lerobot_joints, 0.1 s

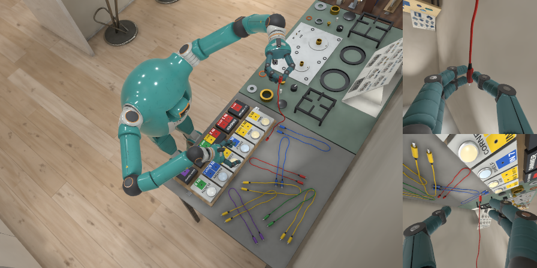R joints 86 68 -51 112 89 -53 -78, 540 -60 173, 37 64 -67, -81 57 10, 70, tips 0 -44 145, 12 43 146, -12 43 146. L joints 134 64 -67 59 -44 48 66, 636 103 624, 58 -81 -9, 82 58 -1, 6, tips 0 12 145, 12 -12 147, -12 -11 147. Torso joints 440. Base. Camera 919 -520 1475, -38 30 -87, 78 61 -13
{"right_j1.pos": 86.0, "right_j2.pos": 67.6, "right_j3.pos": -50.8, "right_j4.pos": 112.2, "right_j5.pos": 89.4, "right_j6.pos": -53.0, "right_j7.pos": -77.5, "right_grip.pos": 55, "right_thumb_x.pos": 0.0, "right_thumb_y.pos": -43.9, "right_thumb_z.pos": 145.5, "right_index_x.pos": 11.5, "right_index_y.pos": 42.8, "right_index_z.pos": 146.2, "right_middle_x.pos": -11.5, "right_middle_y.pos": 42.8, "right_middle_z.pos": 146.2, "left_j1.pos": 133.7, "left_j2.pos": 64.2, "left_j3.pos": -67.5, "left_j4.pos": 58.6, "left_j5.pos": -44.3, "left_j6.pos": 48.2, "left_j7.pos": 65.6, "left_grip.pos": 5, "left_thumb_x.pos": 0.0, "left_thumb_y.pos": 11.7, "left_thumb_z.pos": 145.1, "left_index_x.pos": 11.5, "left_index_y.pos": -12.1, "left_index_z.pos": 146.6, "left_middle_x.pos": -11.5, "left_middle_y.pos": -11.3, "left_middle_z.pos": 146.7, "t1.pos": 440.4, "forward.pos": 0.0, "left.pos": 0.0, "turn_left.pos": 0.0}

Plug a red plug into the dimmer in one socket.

{"right_j1.pos": 80.5, "right_j2.pos": 64.5, "right_j3.pos": -50.7, "right_j4.pos": 108.8, "right_j5.pos": 85.6, "right_j6.pos": -43.6, "right_j7.pos": -88.6, "right_grip.pos": 55, "right_thumb_x.pos": 0.0, "right_thumb_y.pos": -44.1, "right_thumb_z.pos": 145.5, "right_index_x.pos": 11.5, "right_index_y.pos": 43.2, "right_index_z.pos": 146.2, "right_middle_x.pos": -11.5, "right_middle_y.pos": 43.2, "right_middle_z.pos": 146.2, "left_j1.pos": 139.7, "left_j2.pos": 59.8, "left_j3.pos": -70.2, "left_j4.pos": 51.3, "left_j5.pos": -48.1, "left_j6.pos": 49.5, "left_j7.pos": 69.7, "left_grip.pos": 0, "left_thumb_x.pos": 0.0, "left_thumb_y.pos": -5.0, "left_thumb_z.pos": 137.3, "left_index_x.pos": 11.5, "left_index_y.pos": 1.0, "left_index_z.pos": 141.4, "left_middle_x.pos": -11.5, "left_middle_y.pos": 1.9, "left_middle_z.pos": 141.6, "t1.pos": 440.5, "forward.pos": 0.0, "left.pos": -0.1, "turn_left.pos": 0.0}
